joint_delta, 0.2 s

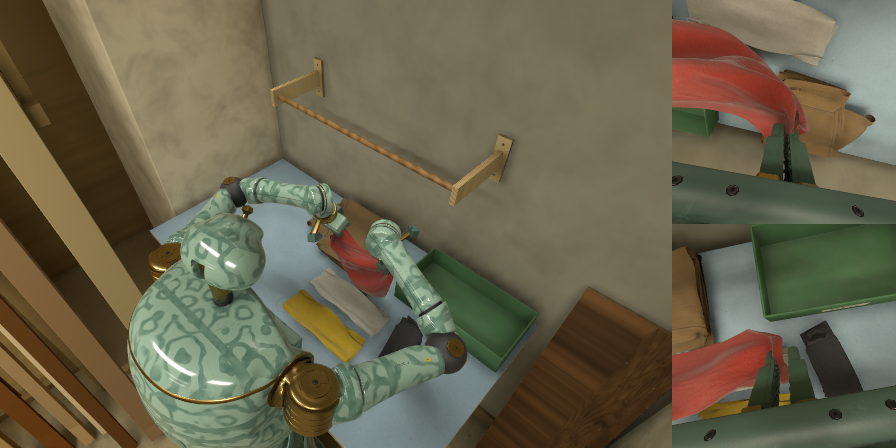R joints 83 29 -62 109 113 -136 -60, 513 -123 255, 37 -1 -93, -1 -100 0, 11. L joints 93 29 -76 107 111 -122 -65, 514 102 254, 37 1 -93, 0 100 1, 4. Torso joints 351. Base. Camera -124 -494 1158, 52 49 -70, 67 -74 -2

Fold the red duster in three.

R501500500501500500501495 L500501500501500500500502 B488547531
